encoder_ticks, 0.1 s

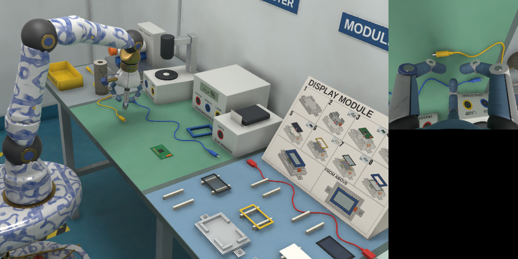R joints -6 10 7 101 9 70 -55, 445 132 54, -5 17 -98, 42 90 13, 29, tips 0 -23 132, 19 11 131, -19 11 131. Torso joints 299. Base. Camera -131 -1221 847, 47 72 -52, 86 -51 6
1974,2159,2129,3203,2155,2839,1418,29,0,-23,132,19,11,131,-19,11,131,299,0,0,2048

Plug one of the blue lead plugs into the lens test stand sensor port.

1989,2175,2121,3186,2220,2837,1462,25,0,-20,131,15,8,129,-15,9,129,299,0,0,2048
